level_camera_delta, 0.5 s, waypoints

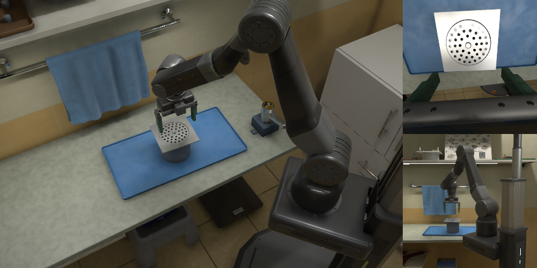R -88 946 897, 0 100 0, 89 0 45, 110. Camera 1928, -1 75 67, 100 1 0

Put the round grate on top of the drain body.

done
